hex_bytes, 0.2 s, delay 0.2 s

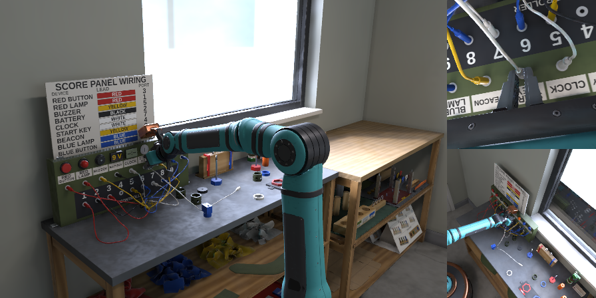R -293 508 1488, -58 59 57, -70 0 -72, 10. Camera 1508, 0 28 96, 100 -1 0

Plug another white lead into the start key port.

80D8017E7800800800FF6
